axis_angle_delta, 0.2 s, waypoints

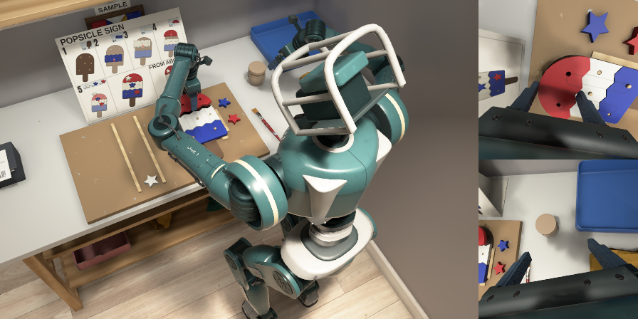R 479 -256 160, 50 5 -87, 9 -100 0, 110. L 579 76 64, 1 0 -100, -99 15 -1, 72. Base. Camera -318 565 1158, 44 -36 -82, -59 -81 4

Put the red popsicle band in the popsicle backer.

right position: 0.0 0.0 0.0
left position: 0.0 0.1 -0.7; rotation: 0.00 0.00 1.00 0.9; gripper: 6.2
base: 0.0 0.0 0.0
